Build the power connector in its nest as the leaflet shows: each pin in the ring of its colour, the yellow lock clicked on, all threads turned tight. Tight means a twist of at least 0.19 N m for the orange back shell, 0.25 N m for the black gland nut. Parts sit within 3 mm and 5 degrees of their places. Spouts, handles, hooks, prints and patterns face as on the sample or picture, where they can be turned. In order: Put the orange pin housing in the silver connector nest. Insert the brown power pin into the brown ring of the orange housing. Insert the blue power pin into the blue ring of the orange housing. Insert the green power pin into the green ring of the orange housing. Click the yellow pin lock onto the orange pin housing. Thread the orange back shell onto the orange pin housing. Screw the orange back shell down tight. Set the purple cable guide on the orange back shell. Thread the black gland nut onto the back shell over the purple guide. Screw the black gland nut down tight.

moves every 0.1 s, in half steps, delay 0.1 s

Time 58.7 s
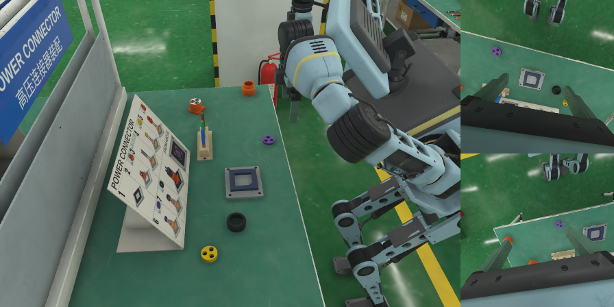C541 R556647547499600500507500400110e616608595 L540653465500600501506501400110e564621395

hold
R500494500e493502506 L500494500e490510502
R502480500e484500517 L502480500e477520506
R502464500e480490518 L502464501e472516511
R500452500500500502500e483478513 L500452502e476506518
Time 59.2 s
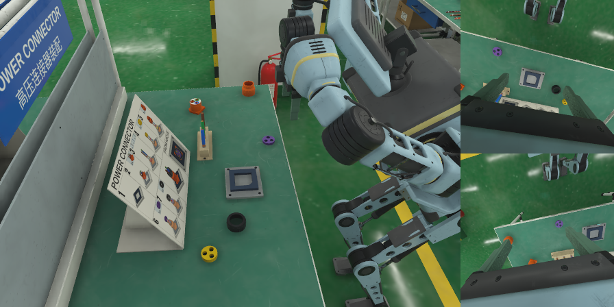C541 R556643547499600500507500400110e613608597 L540648465499600501506501400110e560623396

R500446500e487470505 L500446500e485496520
R500454500e490468502 L500454500e493482512
R500460500e493466504 L500462500e501470506
R498468500500500498500e493466504 L500468500e504466499
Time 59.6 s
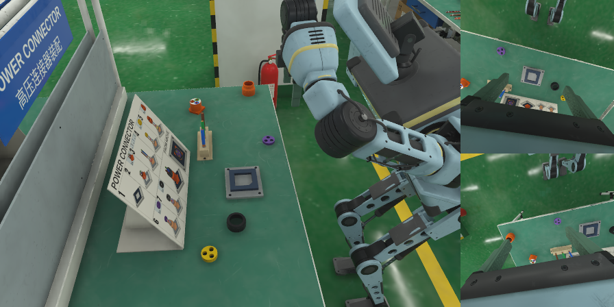C541 R556632547498600500507500400110e611601598 L540638465499600501506501400110e558620399

R498478500e491474506 L498478499e503472497
R498496500e491490504 L498496499
hold
hold
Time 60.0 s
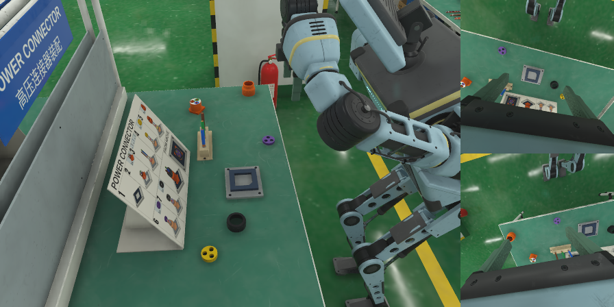C541 R556630547499600500507500400110e610598599 L540636465500600501506501400110e558616398

R500496500500500500500
L500498500
B501501503
B504502512
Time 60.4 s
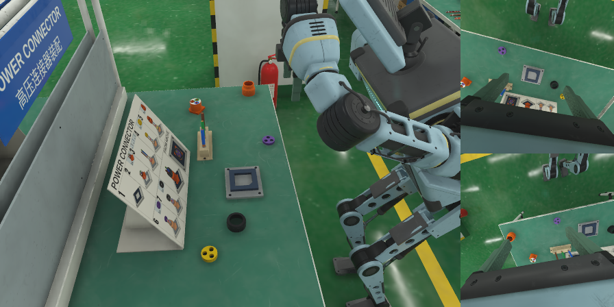C541 R556630547499600500507500400110e609598599 L540635464499600501506501400110e558616398

R500500498 B508505527
B512508542
B516512554
B519514563
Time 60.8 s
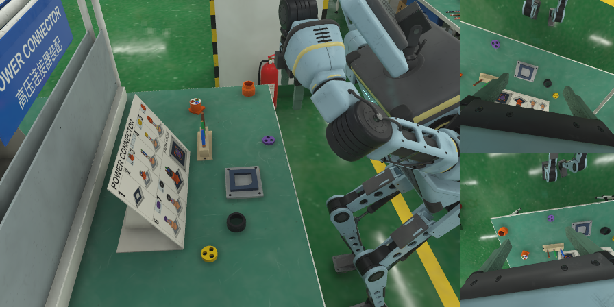C541 R544630533499600500518500402110e591598590 L537635449499600500518500402110e563616385

B520515569
B521515573
B521515573
B520515570
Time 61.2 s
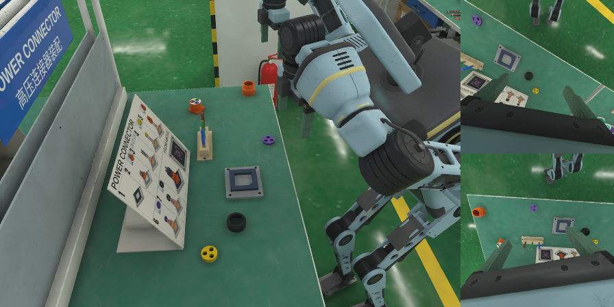C541 R526630502500600500538500408110e560597568 L537635419499600500538501407110e576616362

B518513563
B515511552
B511508539
B507505524
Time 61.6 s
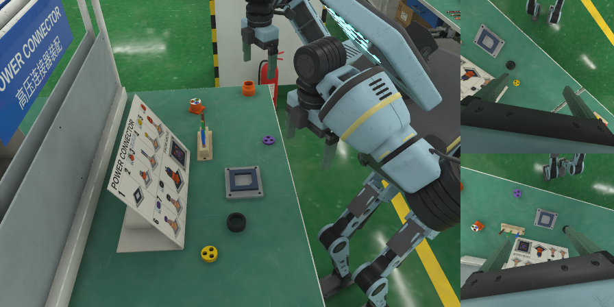C541 R517630476500600500553500415110e540597547 L541636396499600501552501415110e589616347

B503502510
hold
hold
hold
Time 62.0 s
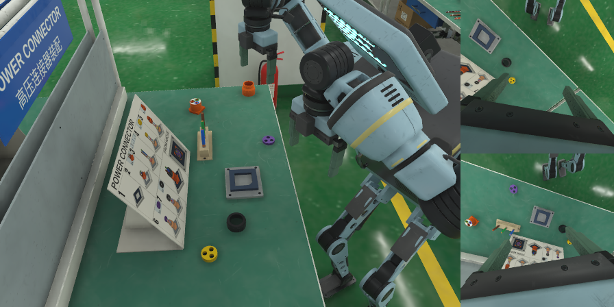C541 R516630474500600500554500416110e538598545 L542635394499600500554501416110e591616345

hold
hold
R493510513500516500465 L507500487e516492488
R485522527501534498500 L517500474e533482476
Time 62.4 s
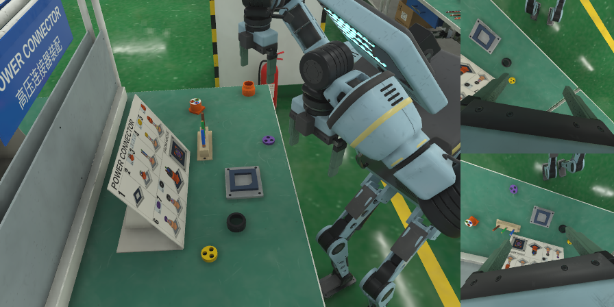C541 R515631475499600500551500414103e538598546 L542635393499600500554501416110e592616344

R473538549501554498500 L534498451e559472458
R462552564500568500500 L545500431e578468448
R457560576500574500500 L552498421e579486443
R454564579502576501500 L555500417e575504443
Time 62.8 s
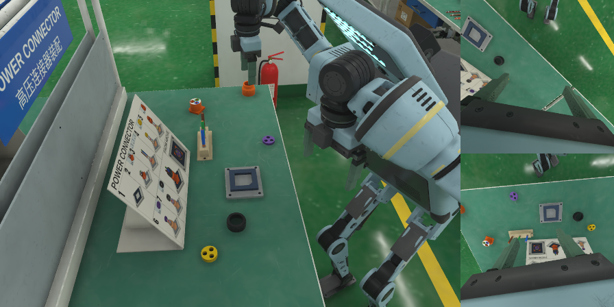C541 R508641488500600499506499400075e538609556 L551635380499600500554501416110e606611334

R452564578502578501500 L556500414e580502449
R454562573502574501500 L553500417e578504457
R464550559502558501500 L542498437e558508468
R474536545502542501500 L531500454
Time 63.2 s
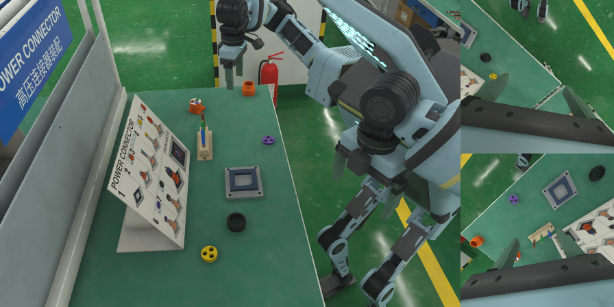C541 R499654503500600499456500410075e537627565 L562635363499600500554501416110e622612324

R478526536502532501500 L524500463
R481526534502530501500 L522500464
R481526532502532501500 L521500466
R482524528502530501500e508524510 L520500470
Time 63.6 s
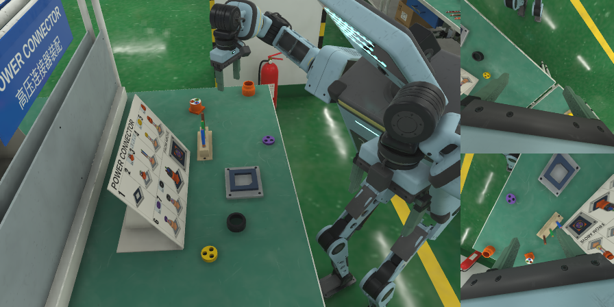C541 R494659510500600500435500424075e534640566 L567635355499600500554501416110e628615321

R482522528500528500500e527488515 L518500470
R484522531500528500500e540466519 L518500470
R486524529500526500500e541456515 L520500472
R484524531500528500500e539454510 L519500474
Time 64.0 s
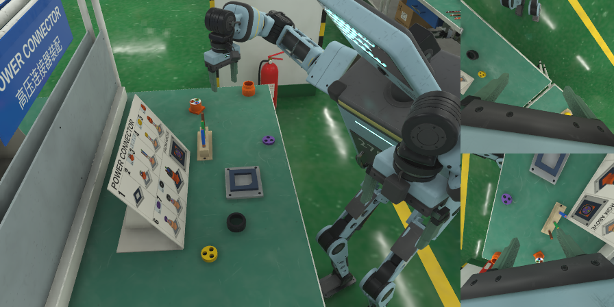C541 R491664517500600500421500439075e541634570 L571635349499600500554501416110e633617319

R474534543500542500500e544444506 L518500472e525502492
R463552562500562500500e538450504 L518500472e528498495
R455560577502574501500 L513500481e521498497
R452564580502576501500 L504500493
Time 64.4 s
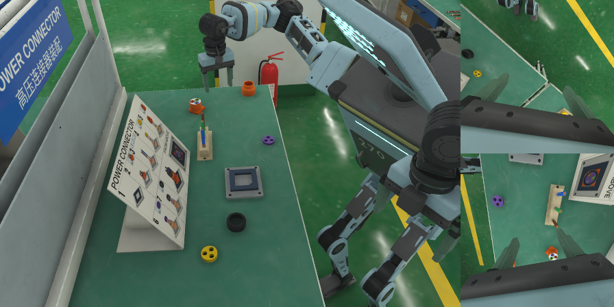C541 R483674529501600500403501476075e548626571 L575635344499600500554501416110e638617317

R452564578500576500500
R452564580500578500500
R452564578501576502500
R452564578502576501500
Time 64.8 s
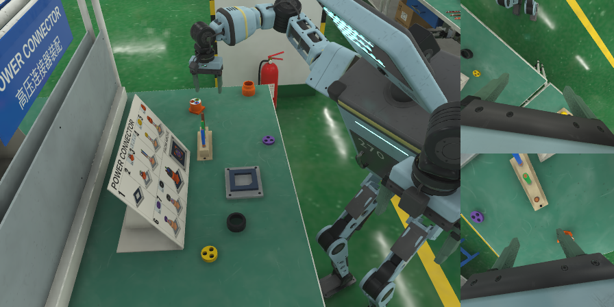C541 R473688546500600500406500533075e546627570 L574635343499600500554500416110e638617317

R453562576502576501500
R451564576502576501500 L500500500
R452562572502574501500
R455558569500574500500
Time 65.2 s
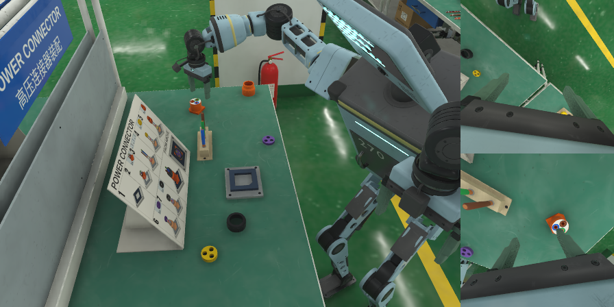C541 R463701563500600500438500578075e539635569 L575635343499600500554500416110e638617317

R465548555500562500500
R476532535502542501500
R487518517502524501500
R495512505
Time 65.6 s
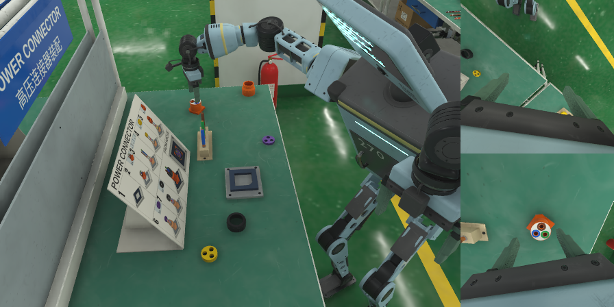C541 R458709572500600500469500595075e534643567 L575635343499600500554500416110e638617317

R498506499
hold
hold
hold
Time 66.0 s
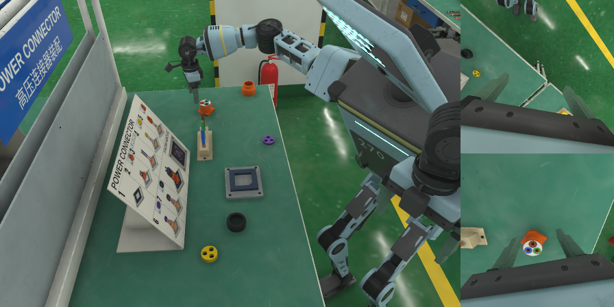C541 R457710572500600500469500595075e534644567 L575635343499600500554500416110e638617317

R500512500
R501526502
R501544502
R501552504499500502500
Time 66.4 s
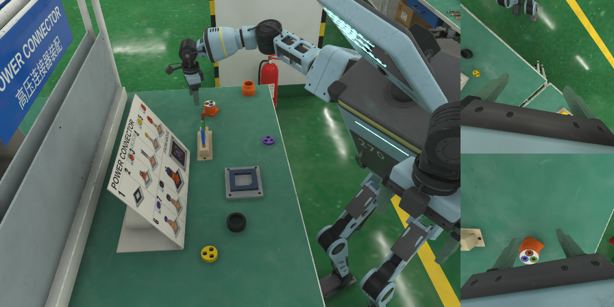C541 R458715573500600500469500595075e533645566 L575635343499600500554500416110e638617317

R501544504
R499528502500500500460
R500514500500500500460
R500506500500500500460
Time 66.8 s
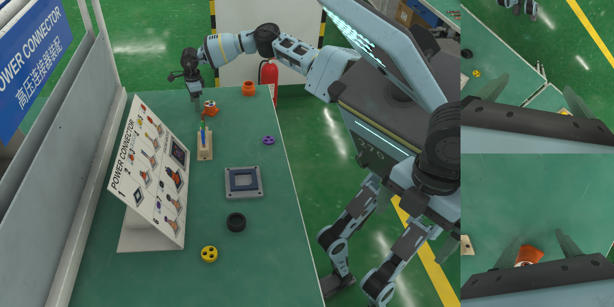C541 R458722573500600500469500595058e532648566 L575635343499600500554500416110e638617317

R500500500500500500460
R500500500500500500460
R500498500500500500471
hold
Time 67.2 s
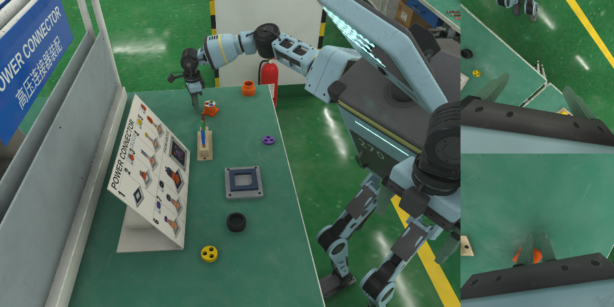C541 R458722573500600500469500595000e532648566 L575635343499600500554500416110e638617317

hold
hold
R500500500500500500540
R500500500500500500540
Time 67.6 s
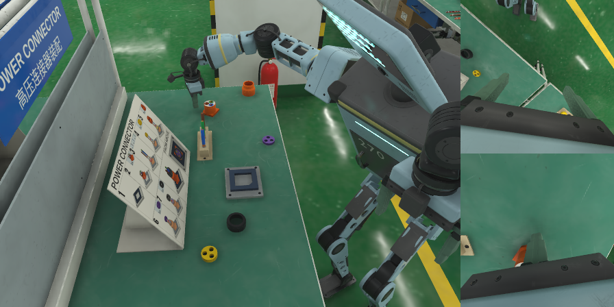C541 R458722573500600500469500595006e532648566 L575635343499600500554500416110e638617317

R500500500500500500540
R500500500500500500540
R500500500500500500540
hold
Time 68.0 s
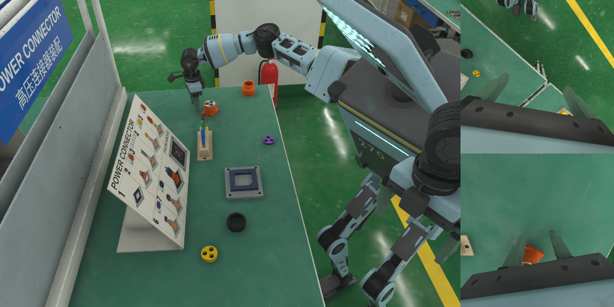C541 R458722573500600500469500595064e532648566 L575635343499600500554500416110e638617317

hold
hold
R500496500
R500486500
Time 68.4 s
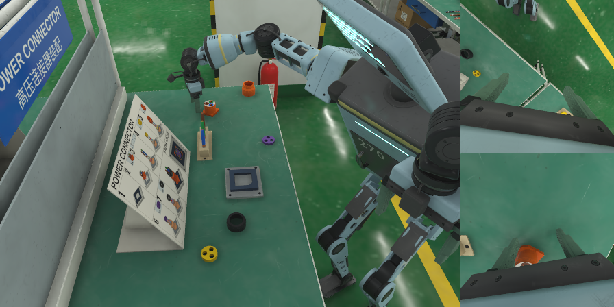C541 R458722573500600500469500595075e532648566 L575635343499600500554500416110e638617317

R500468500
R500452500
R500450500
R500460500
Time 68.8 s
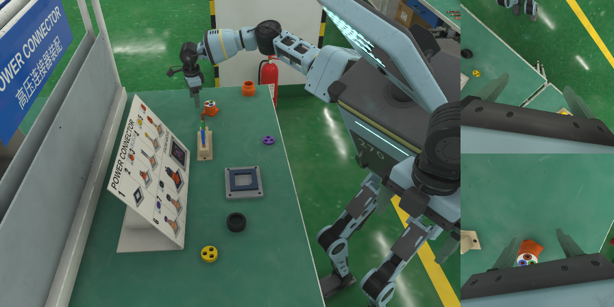C541 R458713573500600500469500595075e533644567 L575635343499600500554500416110e638617317

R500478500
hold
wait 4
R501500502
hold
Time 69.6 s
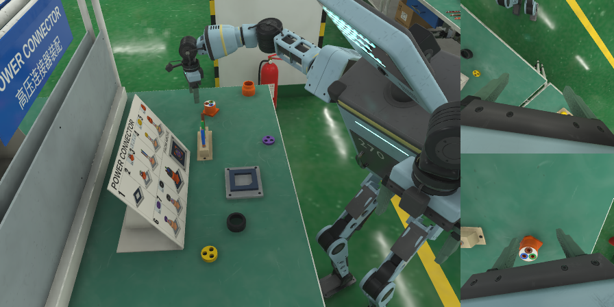C541 R458710573500600500469500595075e534643567 L575635343499600500554500416110e638617317

hold
hold
R514498495e515482506
R531498492e528462512
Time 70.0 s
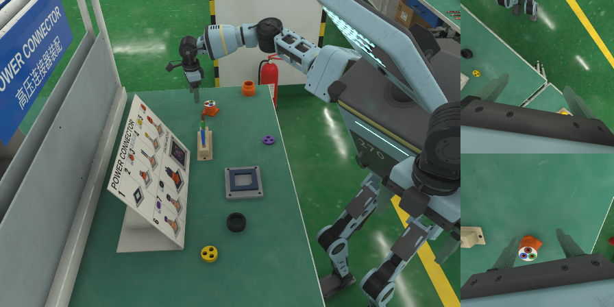C541 R459710573500600500469500595075e535642567 L574635343499600500554500416110e638617317

R556496486e544436514
R571496482e552430514
R562496483
R542498489
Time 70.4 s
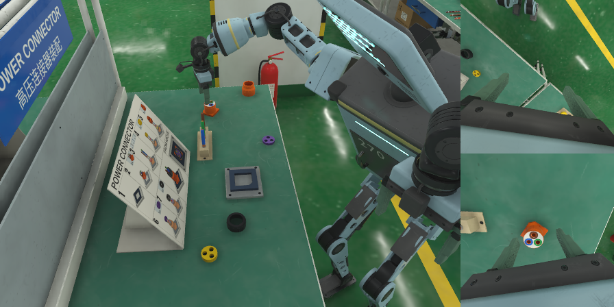C541 R471709570500600501469499595075e544629570 L575635343499600500554500416110e638617317

R518504494498502499500
R504506499
hold
R500502500
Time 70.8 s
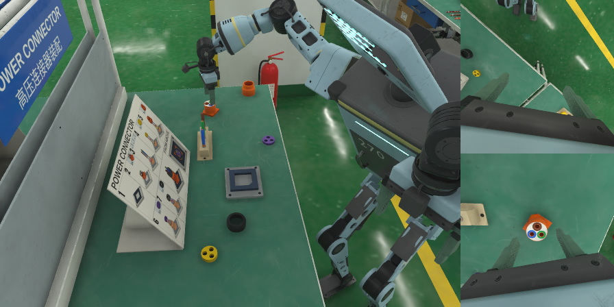C541 R474710569500600500470500595075e546627570 L575635343499600500554500416110e638617317

hold
hold
R498510499
R498524499
R498540499
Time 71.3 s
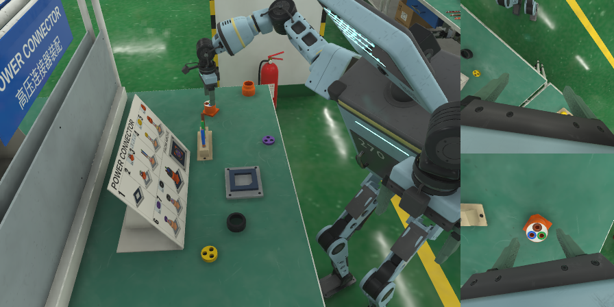C541 R473713569500600500470500595075e545628570 L575635343499600500554500416110e638617317

R497550497
R497542497
R498526499502500501460
R500512500502500501460
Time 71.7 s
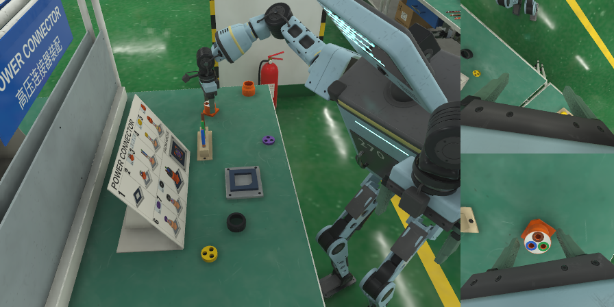C541 R473721569500600500470500595074e542632570 L574635343499600500554500416110e638617317

R500506500500500500460
R500502500500500500460
R500502500500500500460
R500502500500500500490
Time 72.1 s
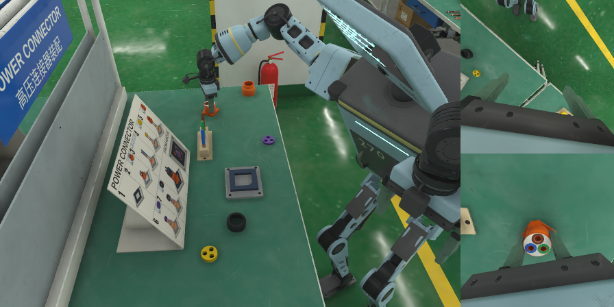C541 R473722569500600500470500595047e542632570 L575635343499600500554500416110e638617317

R500502500500500500490
R500502500500500500490
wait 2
R509494490500488500500
R518484478500474500500
R534476457500460500500
R550476437498448499500
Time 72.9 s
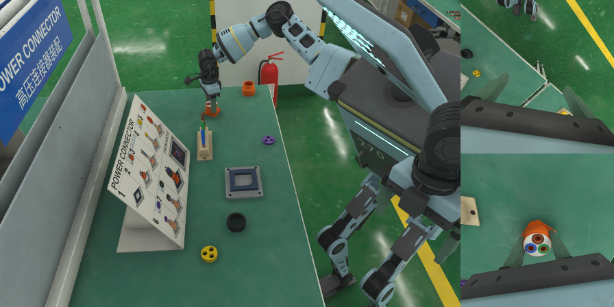C541 R477719564500600500454499589047e545628570 L574635344499600500554500416110e638617317

R559478425498444499500
R561482419498444499500e532470502
R558484414500444500500e526478503
R555486411500444500500
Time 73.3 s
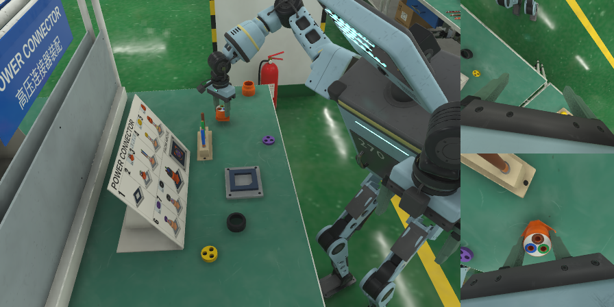C541 R490715546500600500421499562047e552621570 L575635343499600500554500416110e638617317

R551486410500444500500
R549490408498442499500
R543490408498442499500
R538490403500442500500
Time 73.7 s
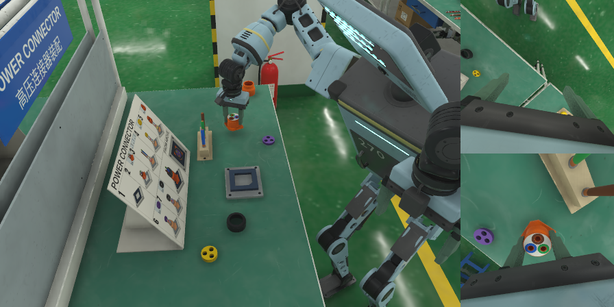C541 R500713526499600500403499523047e552619570 L575635343499600500554500416110e638617317

R530490402501444498500
R525492399501444498500
R519494397500444500500e436584493
R515494396498444499500e427614487
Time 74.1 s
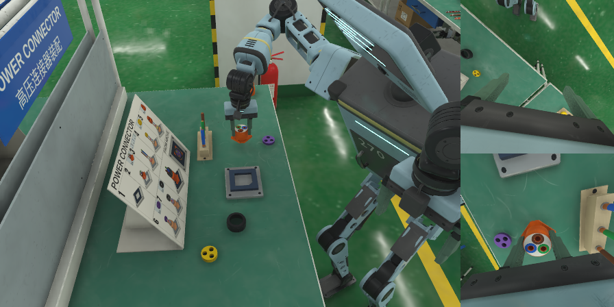C541 R506711505500600501402500481047e541631569 L575635343499600500554500416110e638617317

R507496405498446499500e425632472
R502498414500452500500e428652458
R501500411500452500500e429658433
R498496400500448500500e426640406
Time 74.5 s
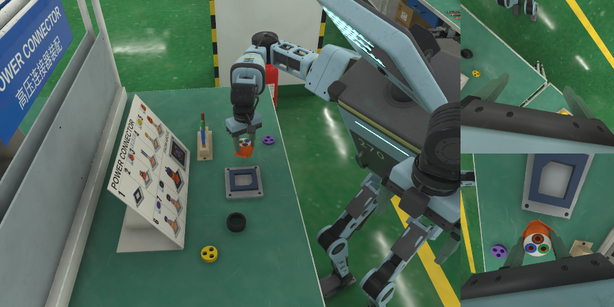C541 R507710485500600500415500447047e525662560 L575635344499600500554500416110e638617317

R498500398500450500500e429596392
R497504404502460501500e439546403
R496508422500474500500e454512426
R497510449499488502500e473502453
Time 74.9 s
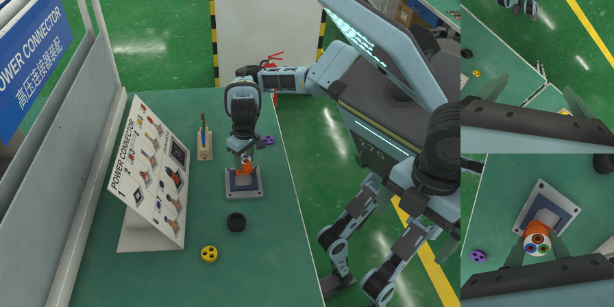C541 R506711465500600501435500424047e512675539 L575635343499600500554500416110e638617317

R499510473e487504478
hold
hold
hold
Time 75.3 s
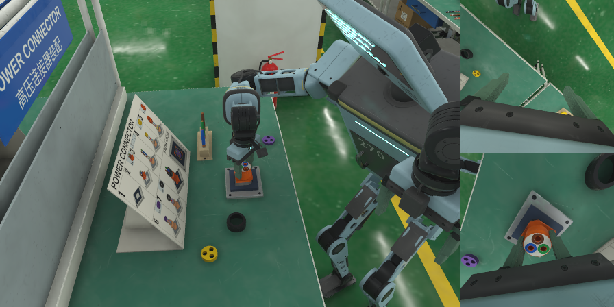C541 R506713462499600500436500423047e511675536 L575635343499600500554500416110e638617317

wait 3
R499502504499502498500
R498506506499504498500
R498512506
R499516504500502500500
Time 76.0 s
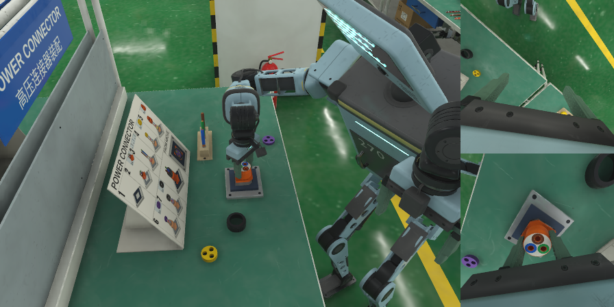C541 R506714462500600499435500424047e511675538 L575635343499600500554500416110e638617317

R499518502
R500518500
R500516500
R500514500
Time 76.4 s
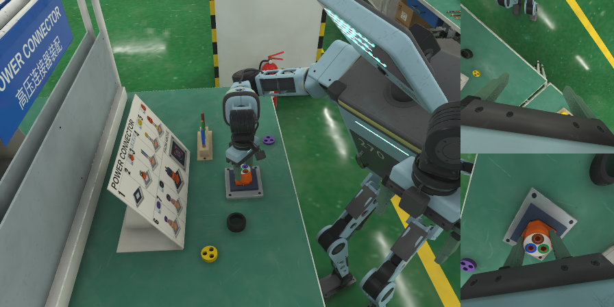C541 R506718463501600499434500425047e512676539 L575635343499600500554500416110e638617317

R500510500
R500508500
hold
hold
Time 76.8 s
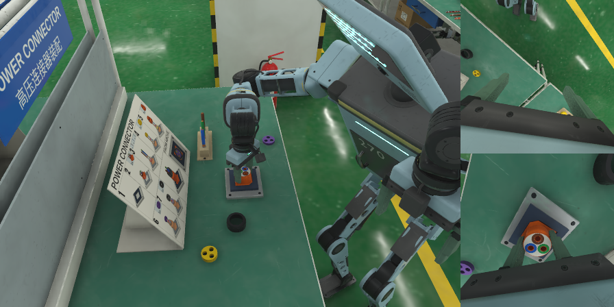C541 R506719463500600499434500425047e512677539 L575635343499600500554500416110e638617317

R500504500500500500517
R500500500
R500490500
R500476500
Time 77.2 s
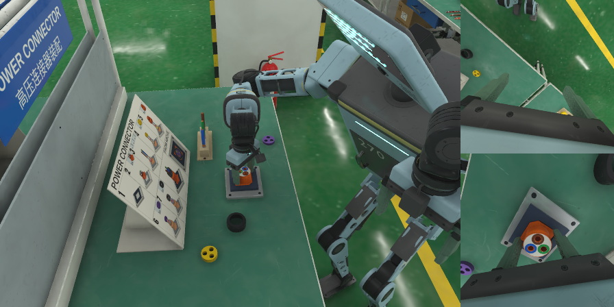C541 R506719463500600500434500425064e512677539 L575635343499600500554500416110e638617317

R500462500
R499452504500500500469
R492450523
R484454545
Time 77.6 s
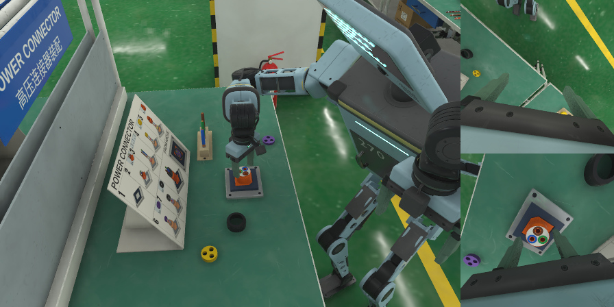C541 R505709465500600499434499425047e512673539 L575635343499600500554500416110e638617317

R475460570
R469466585
R463470592499502498500
R461470591
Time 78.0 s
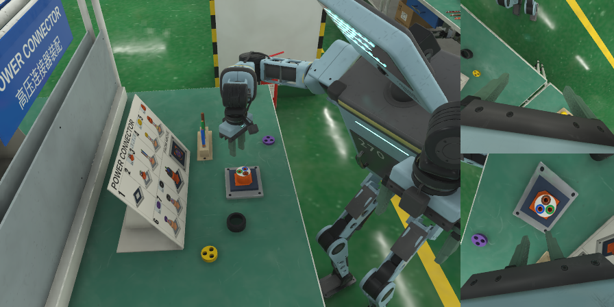C541 R499701482500600499434499425033e520662555 L575635343499600500554500416110e638617317

R459474591
R455476590
R452478589
R450480588
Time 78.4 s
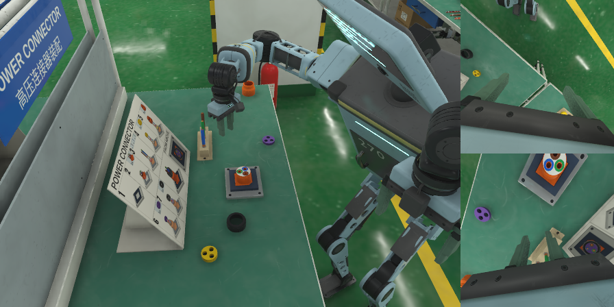C541 R489696501501600499434500425033e531649565 L575635343499600500554500416110e638617317

R446484585
R445486583
R444490578
R448496571
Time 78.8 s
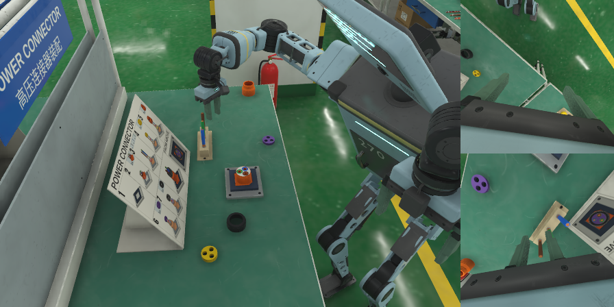C541 R477693519501600499434500425033e536643569 L575635343499600500554500416110e638617317

R464504550500500500500
R480508530
R491510512
R497510503
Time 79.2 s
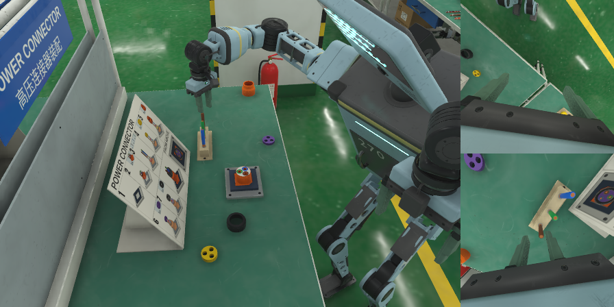C541 R472694527501600499434500425033e537643569 L575635343499600500554500416110e638617317

hold
hold
hold
R490514497
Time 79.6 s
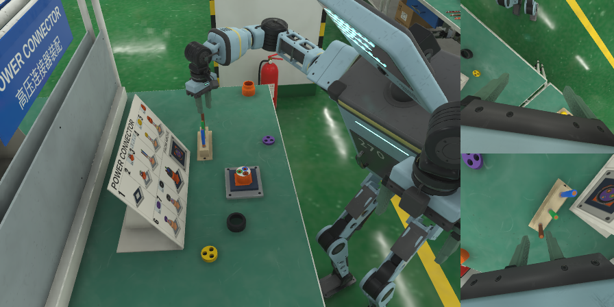C541 R472695527501600499434500425033e537643569 L575635343499600500554500416110e638617317

R482530497499500502500
R486558496
R496574499
R502564501
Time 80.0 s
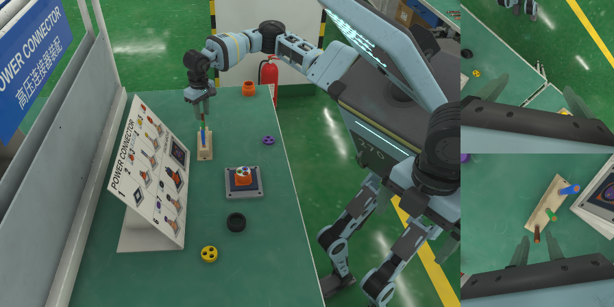C541 R469706526500600499434499425033e535645568 L575635343499600500554500416110e638617317

R502540501500500500467
R500518500
R500506500
R500502500
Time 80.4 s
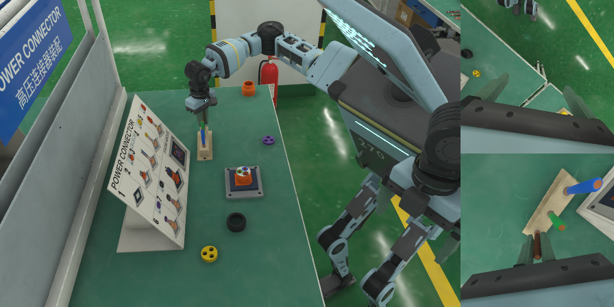C541 R469711526500600499434499425011e534646567 L575635343499600500554500416110e638617317

hold
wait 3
R500490500
R500476500
R500450500
